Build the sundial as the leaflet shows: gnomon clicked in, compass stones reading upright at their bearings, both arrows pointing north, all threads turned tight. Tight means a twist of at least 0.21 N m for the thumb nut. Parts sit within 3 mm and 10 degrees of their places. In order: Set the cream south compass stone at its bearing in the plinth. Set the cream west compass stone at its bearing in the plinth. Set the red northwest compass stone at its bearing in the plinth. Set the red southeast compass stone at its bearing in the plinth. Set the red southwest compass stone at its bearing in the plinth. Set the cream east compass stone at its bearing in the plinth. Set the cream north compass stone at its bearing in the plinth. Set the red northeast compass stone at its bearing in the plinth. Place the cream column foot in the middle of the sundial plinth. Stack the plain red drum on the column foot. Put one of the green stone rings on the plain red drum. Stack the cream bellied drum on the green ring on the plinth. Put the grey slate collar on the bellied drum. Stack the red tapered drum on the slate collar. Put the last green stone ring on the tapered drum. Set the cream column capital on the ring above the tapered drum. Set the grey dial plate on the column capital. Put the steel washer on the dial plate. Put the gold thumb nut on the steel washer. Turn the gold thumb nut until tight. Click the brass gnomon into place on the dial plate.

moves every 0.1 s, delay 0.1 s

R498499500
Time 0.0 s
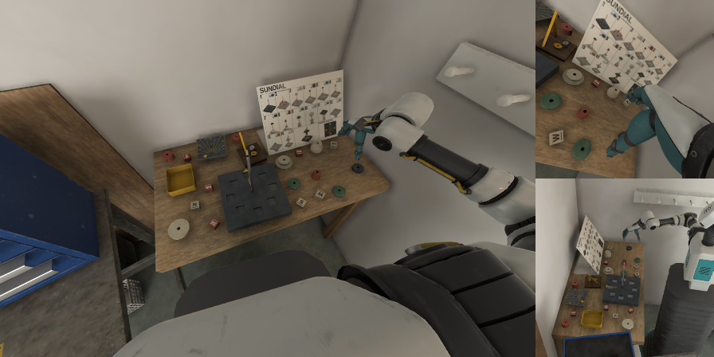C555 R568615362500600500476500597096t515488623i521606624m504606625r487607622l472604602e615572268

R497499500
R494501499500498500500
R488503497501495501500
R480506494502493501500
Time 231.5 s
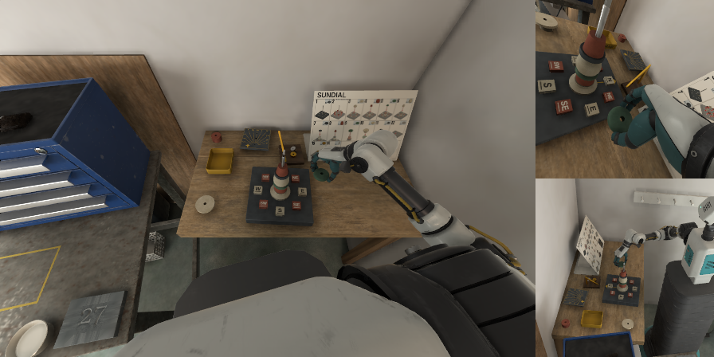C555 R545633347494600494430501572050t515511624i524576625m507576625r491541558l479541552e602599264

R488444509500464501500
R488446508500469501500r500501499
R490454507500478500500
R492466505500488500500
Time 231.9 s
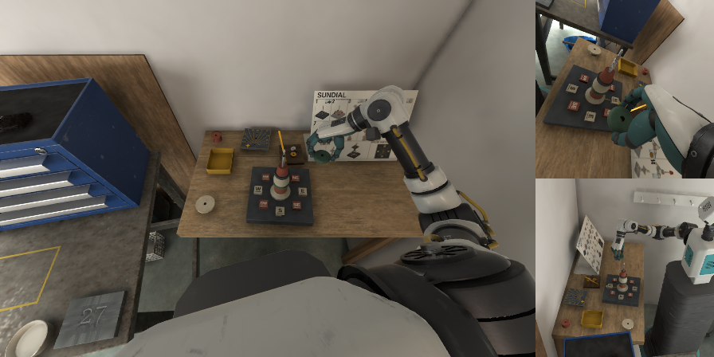C555 R542612350497600492405500530050t515511624i524576625m507576625r490542557l478542552e594597283

R495480502
R498491500499499500500
R499496499
hold
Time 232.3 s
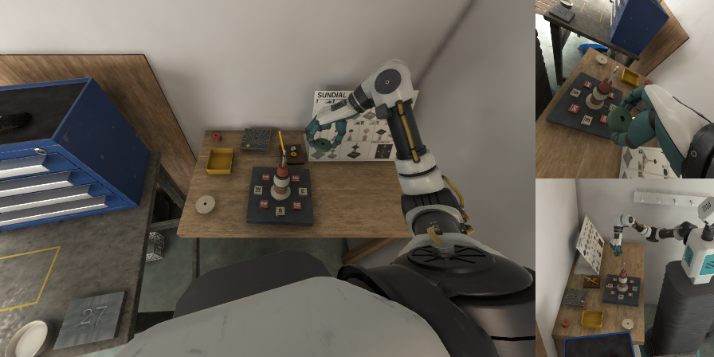C555 R540603351498600491402500520050t515511624i524576625m507576625r490542556l478542551e588596291

hold
B499499502
B498496508
B495490517
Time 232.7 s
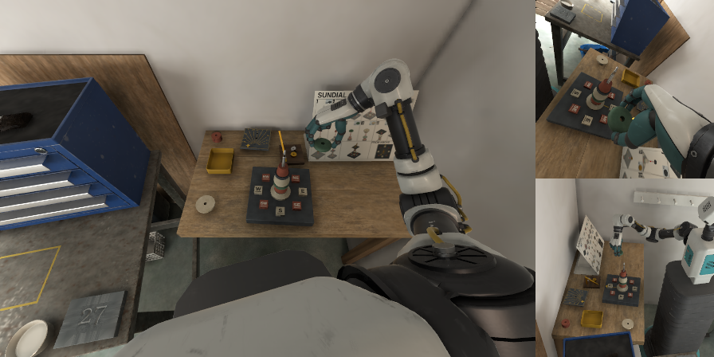C555 R540603352498600491402500520050t515511624i524576625m507576625r490542556l478542551e588597291

B493485527
B490480536
B488475544
B486471551
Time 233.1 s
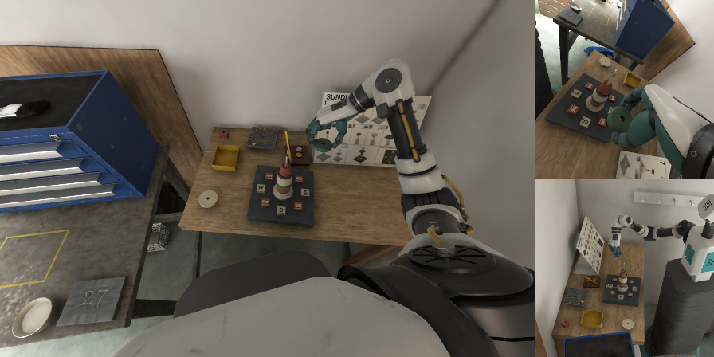C555 R540603352498600491402500520050t515511624i524576625m507576625r490542556l478542551e589596290

B484467558
B483464563
B483462567
B482460570
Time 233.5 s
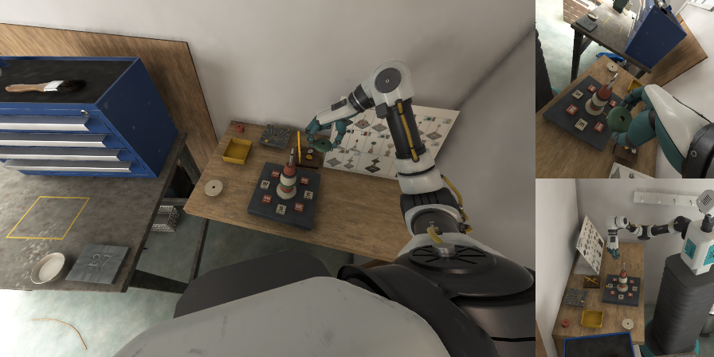C555 R540603352498600491402500520050t515511624i524576625m507576625r490542556l478542551e588597290

B482459572
B481459572
Rt500516499r500501499l500500499 B482459571
B482460569
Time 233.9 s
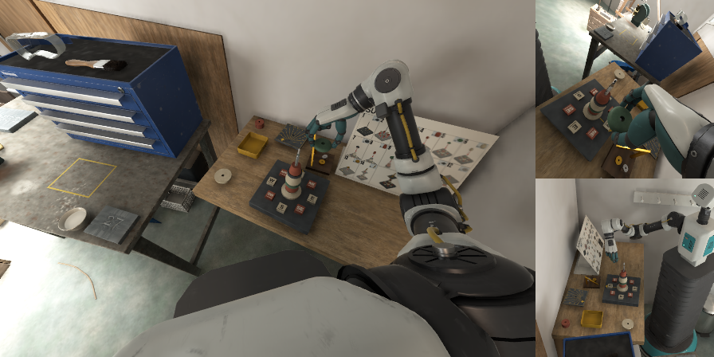C555 R540603352498600491402500520050t515511624i524576625m507576625r490542556l478542551e587597290

B483462567
B484465562
B485469556
R497498500 B487472550
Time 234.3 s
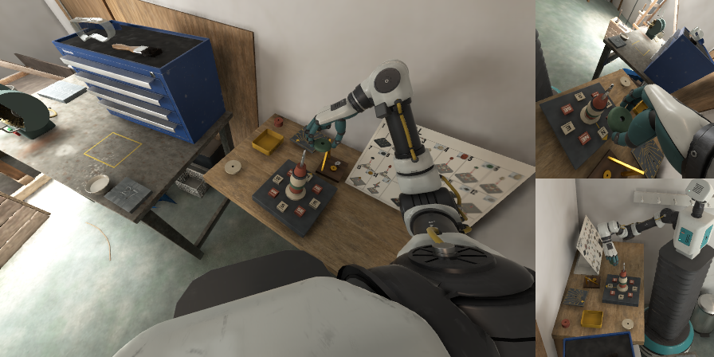C555 R539603352498600491402500520050t515511625i524576625m507576625r490543555l478542551e586597290

B489476543
B491481534
B493486525
B495491516
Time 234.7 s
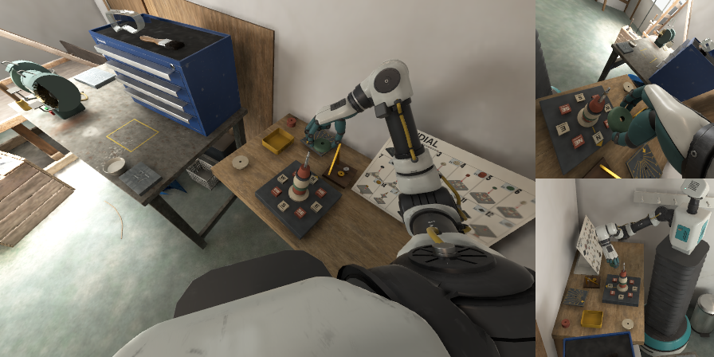C555 R539602351498600491402500520050t515511625i524576625m507576625r490543555l478542551e586597291

hold
hold
hold
hold
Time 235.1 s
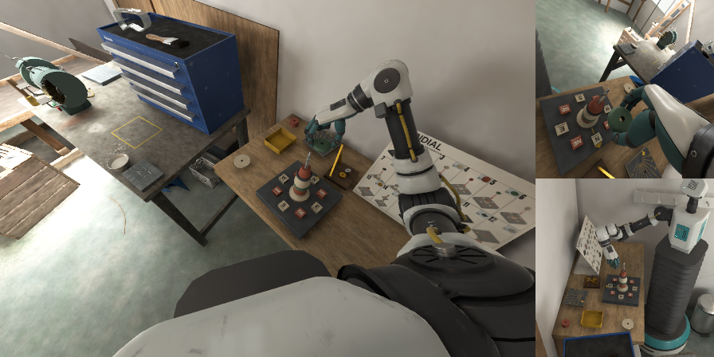C555 R539602351498600491402500520050t515511625i524576625m507576625r490543555l478542551e587597291

hold
hold
R499490498500502500500
R496481496500504500500
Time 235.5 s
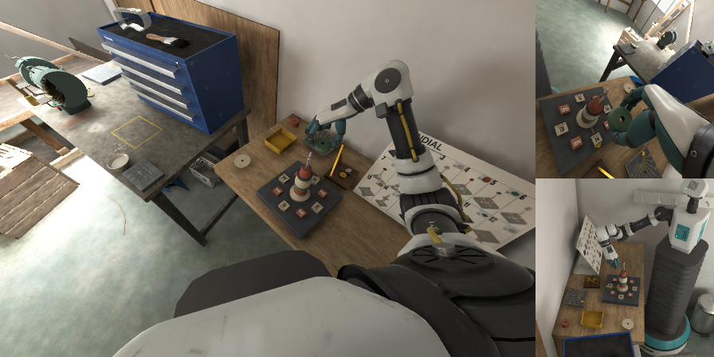C555 R540602351498600491402500520050t515511625i524576625m507576625r490543555l478542551e588596291

R492474491500509500500
R487474485500514500500
R482476478500518500500
R480482474500519500500
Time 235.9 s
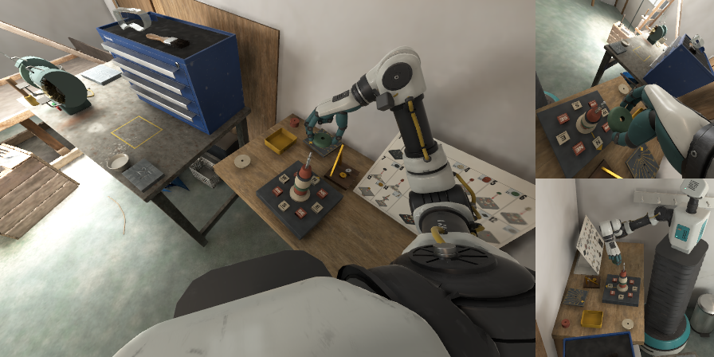C555 R535592346496600492407500537050t515511625i524576625m507576625r490543555l478542551e593592290

R481491477500517500500
R484500482500513500500t502516498m499493499
R490508490500508500500
R495511496500504500500
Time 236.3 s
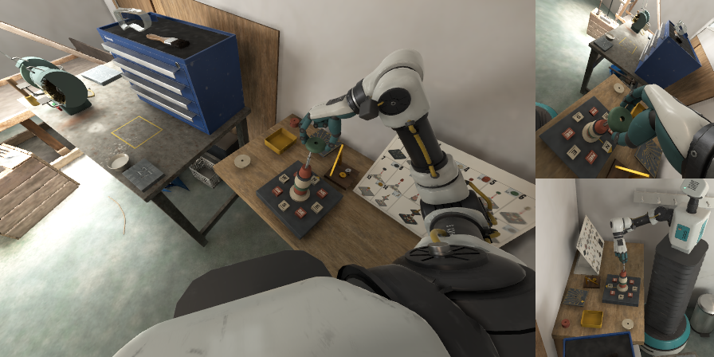C555 R530591340495600493415500553050t515511625i524576626m506576625r490543555l478542551e596592287

R498508499
hold
hold
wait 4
R497499500
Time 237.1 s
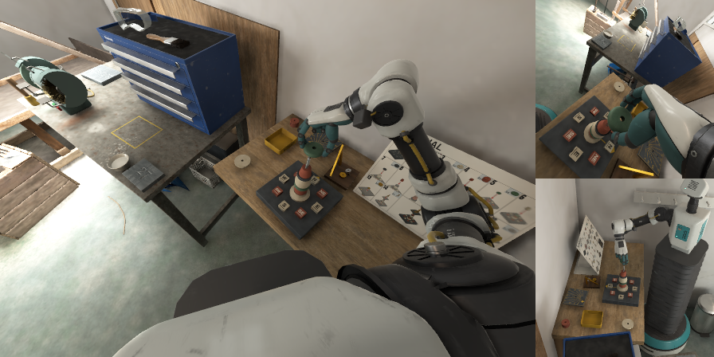C555 R530594339495600493416500555050t515511625i524577626m506576625r490543555l478542551e597594284

hold
hold
Rt500515498
R498498500
hold
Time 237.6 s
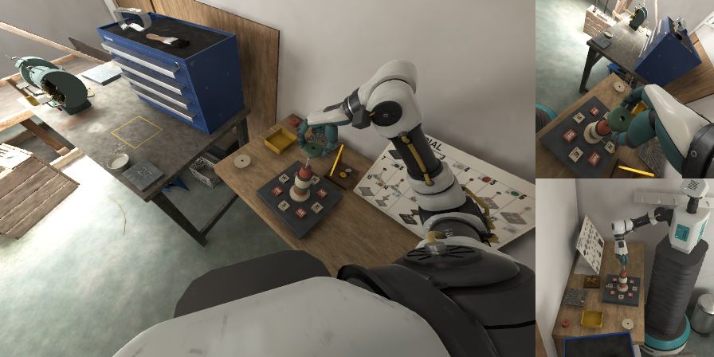C555 R529594339495600493416500555050t515511624i524577626m506576625r490543555l478542551e596594284

R498498501
R496498503499500499500
hold
R496498502499500499500
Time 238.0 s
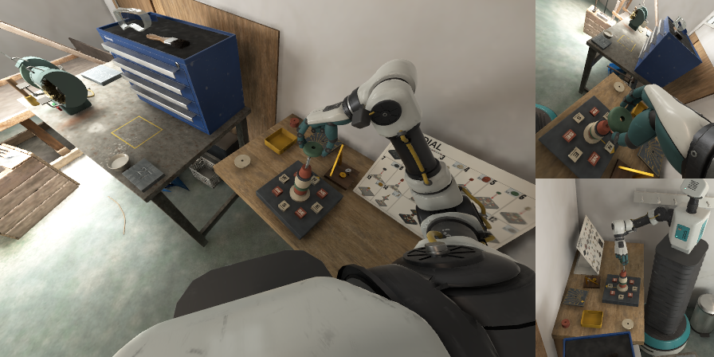C555 R529594340495600492416500555050t515511624i524576626m506576625r490543555l478542551e593596285

R498498500
hold
hold
hold
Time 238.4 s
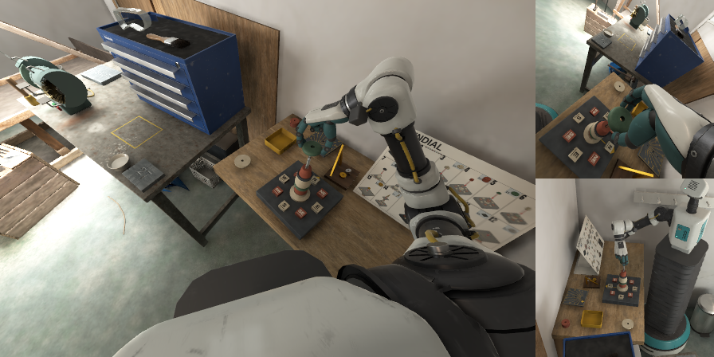C555 R529594340496600491416502555050t515511624i524576626m506576625r490543555l478542551e591598287

hold
hold
R498504499
R498511499
R498515499
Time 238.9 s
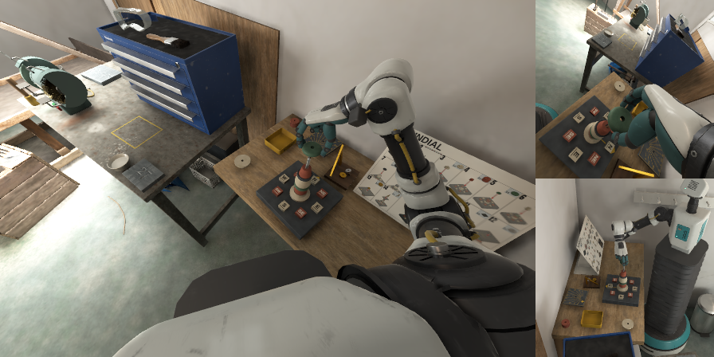C555 R529596340496600491416501555050t515511624i524576626m506576625r490543555l478542551e591599286

R498516500
R498518500
R498521500
R499525499
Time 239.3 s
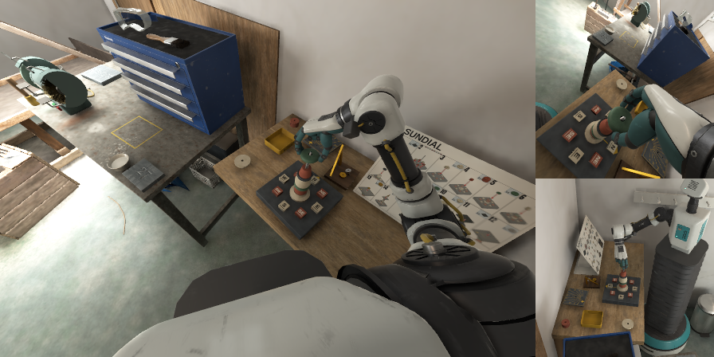C555 R528604340496600491416501555050t515511624i524576626m506576625r490543555l478542551e589604281

R499526499
R499522499
R498516499
hold
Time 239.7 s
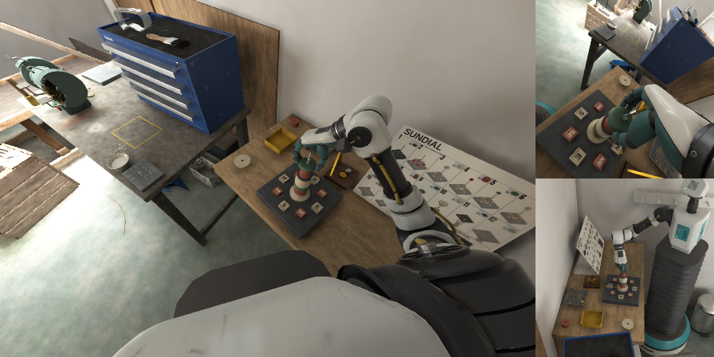C555 R529613340496600491416501555050t515511624i524577626m506576625r490543555l478542551e588608277

R498502500
hold
hold
hold
R499500500t500508499i500496499m500496499
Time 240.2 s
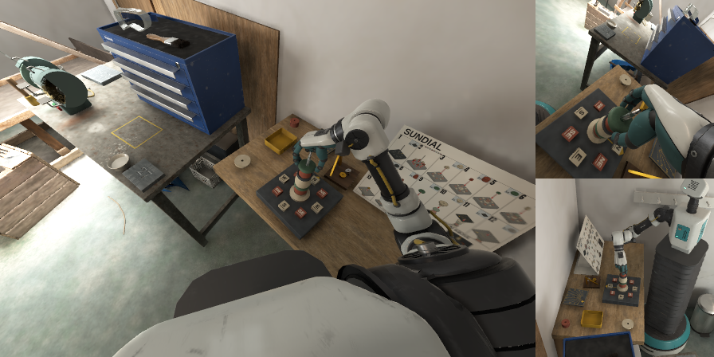C555 R528614340496600491416501555050t515511624i524576626m506576625r490543555l478542551e587609276

Rt500499500i500499500m500499500
Rt500498500i500502500m500502500
R499498500t500496500i500505500m500505500
R499490503t500491500i500513500m500513500r500499502l500499501
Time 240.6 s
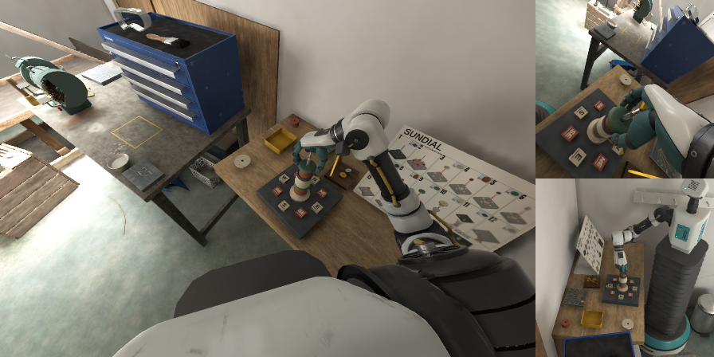C555 R529614340496600491416501555055t515508624i524579625m506578625r490543555l478542551e587609276

R498481508t500485500i500520500m500520500r500498506l501498505
R492476516t500490500i500515500m500515500r500499504l500499504
R483477523500499500500t500496500r500497504l501498504
R472488527501498500500r500499505l501499504
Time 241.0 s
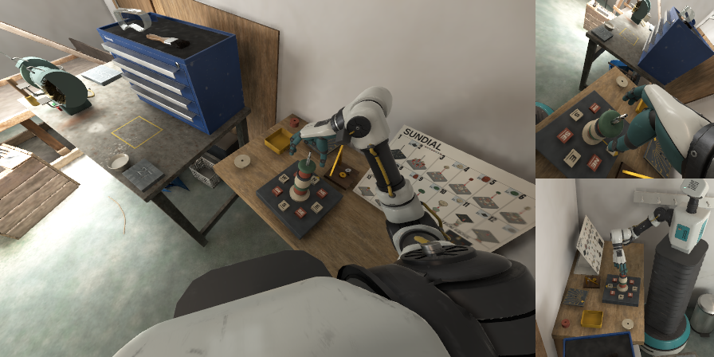C555 R527608344496600491416501555086t515495624i524597626m506596625r490541560l478540555e583609282

R464500528501497501500l501499504
R457511528501497501500r500501503l500501503
R452517529501497500500r500500502l500500501
R449522529501496499500l500500501
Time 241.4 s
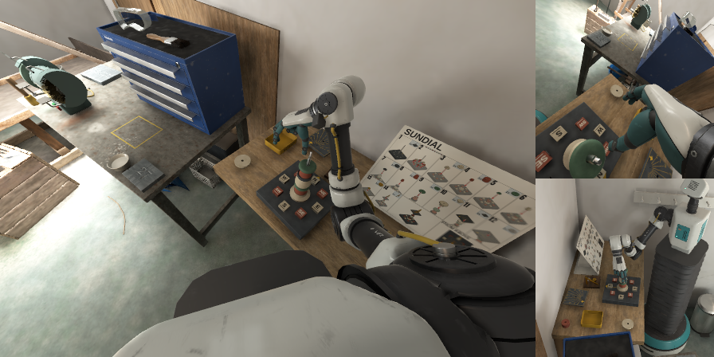C555 R513609356494600492414500552086t515496624i524597626m506597625r490540565l479539559e552615293

R448524529500495499500r500500501
R448525529500495499500
R448525530501495499500
R449527530502495500500
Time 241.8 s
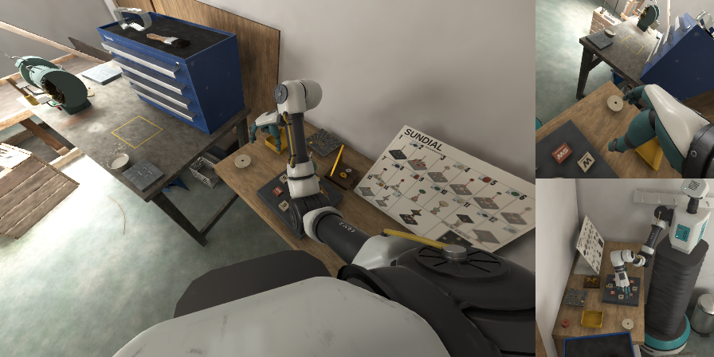C555 R493619368496599490411501546086t515496624i524597626m506597625r490540566l479539560e525612296

R452531529502495500500
R458539525502496500500
R466547520502497500500
R476550514502498501500
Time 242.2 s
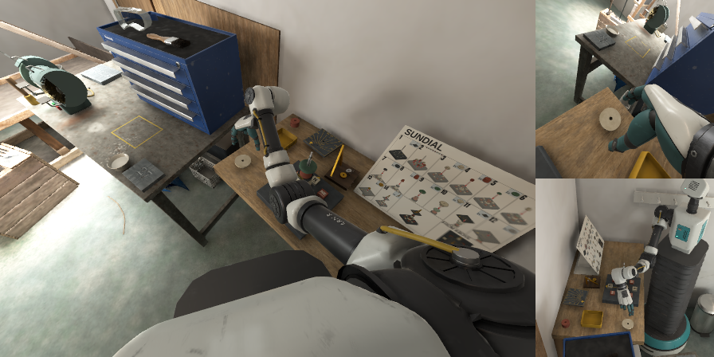C555 R474633379497600491408501539086t515496624i524597626m506597625r490540566l479539560e512603300

R487547509502498501500
R495539504
R499527502
R500516500
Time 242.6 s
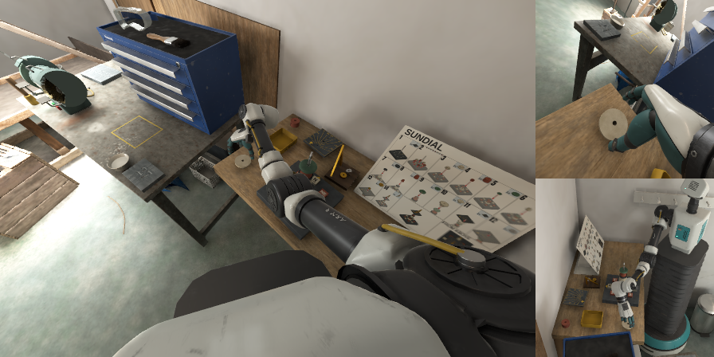C555 R469650382497600491407500536086t515496624i524597626m506597625r490540566l479539560e511599303

hold
hold
hold
hold
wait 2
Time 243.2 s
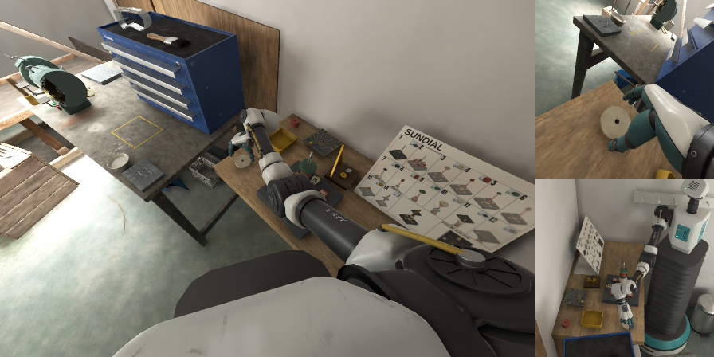C555 R469653382496600492407500537086t515496624i524597626m506597625r490540566l479539560e511600303

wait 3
R500498498
R501498497
hold
hold
R499498499
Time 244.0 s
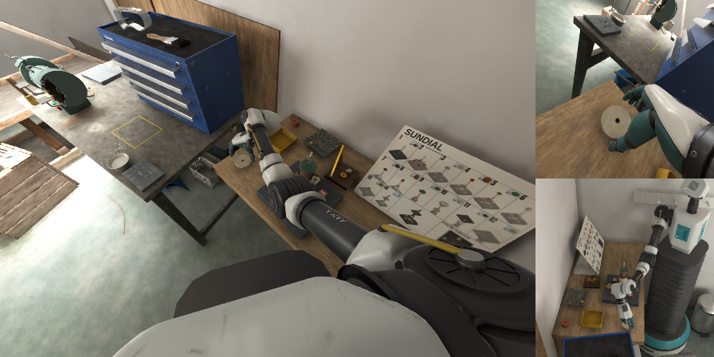C555 R469653382496600492407500537086t515496624i524597626m506597625r490540566l479539560e511600302

hold
R499502499
R499510499
R499515499
R499515499
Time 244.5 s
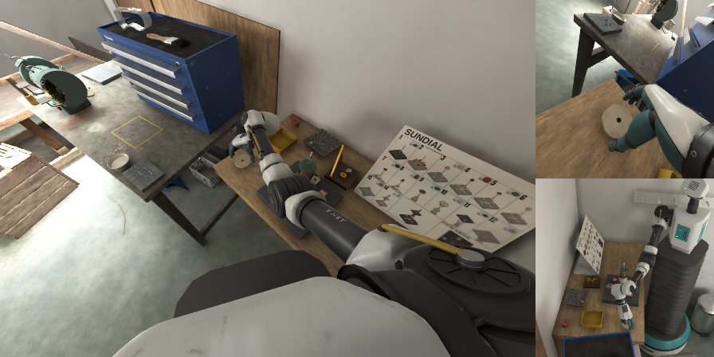C555 R469656382496600492407500537086t515496624i524597626m506597625r490540566l479539560e511600303

R499511499
hold
hold
hold
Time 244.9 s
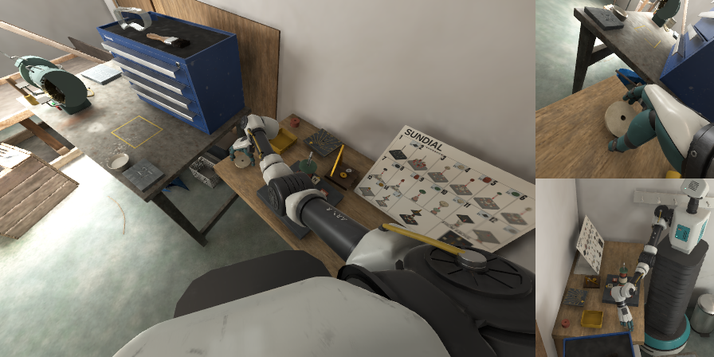C555 R469660382496600492407500537086t515496624i524597626m506597625r490540566l479539560e511599304

Rt500505500i500496500m500495500
hold
Rt500504500i500496500m501495500
Rt500504500i500496500m501495500
Rt500504500i500496500m500495500
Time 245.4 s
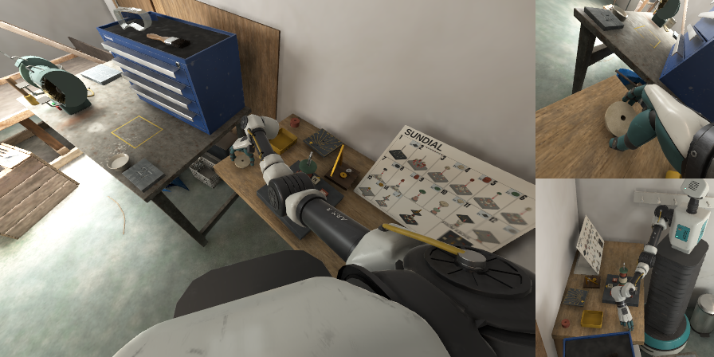C555 R469660382496600492407500537077t515501624i524593626m506592625r490540566l479539560e511599304

Rt500504500i500496500m500495500
Rt500504500i500496500m500499500
Rt500504500i500496500
Rt500501500i500501500m500499500
Rt500508500i499497500m500495499r500500499l500500499
Rt501516500i499493500m500491499r500500497l501500497
Rt501521499i499490500m500489499
R500493499r500500497l501501497
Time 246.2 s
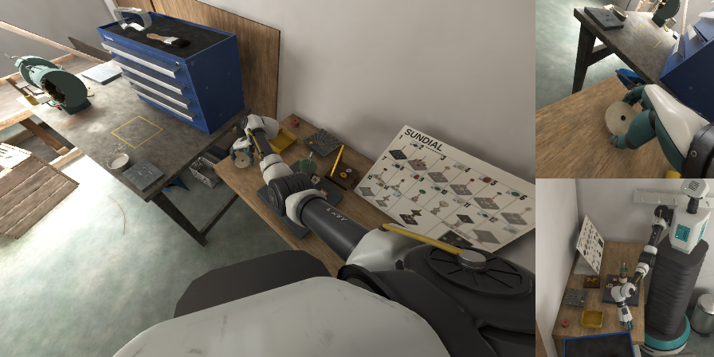C555 R469660382496600492407500537067t515506624i524588625m506588625r490540565l479539559e511599304

R500483499t501521499i499489500m500488499r500500497l501500497
R501467498500500500500t501521498r500500497l500500498
R501450497r500500497l500500498
R505438495r500500497l500500498
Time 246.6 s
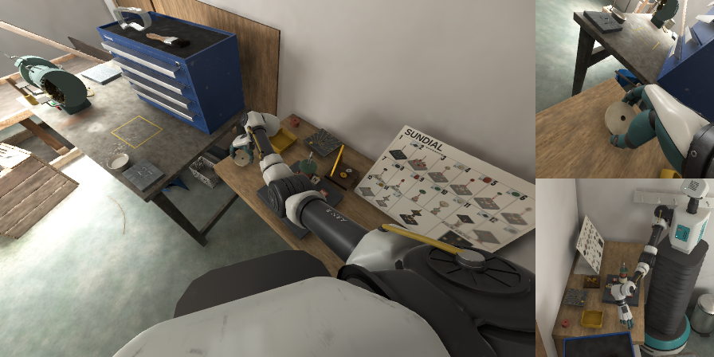C555 R470652382496600492407500537066t515506625i524587626m506587625r490540561l479539555e511601302

R509432492500499500500
R516433487t500521498r500501498l500501498
R522435483
R529444478499499500500
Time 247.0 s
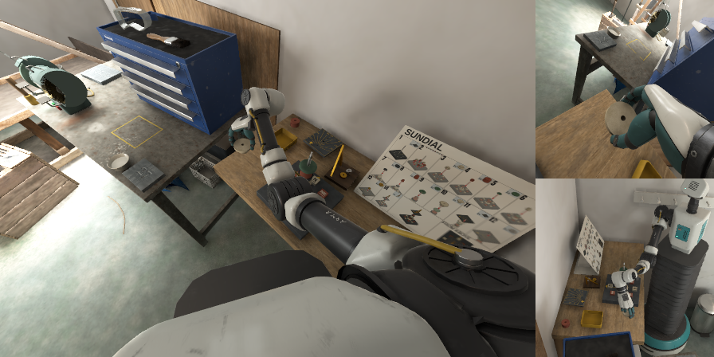C555 R473630379496600493407499536066t515506625i524587626m506587626r491540558l479539553e511601302

R534453474499498500500r499501499l500501499
R536462475501499501500
R534463479504501504500
R534461480505502507500r500501499l500501499
